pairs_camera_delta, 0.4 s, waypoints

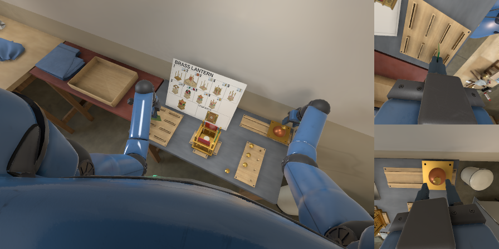R 546 -7 901, 6 26 96, 97 22 -12, 44. L -175 -49 902, 0 44 90, -19 88 -43, 2. Base. Camera 932, 0 -45 -89

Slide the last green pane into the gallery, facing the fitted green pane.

R: position x=+0 y=+0 z=+0 | L: position x=+85 y=+11 z=-40 rotation rx=+0.3 ry=-11.5 rz=-23.9 grip=+1 | base forward=+0 left=+0 turn_left=+0.0
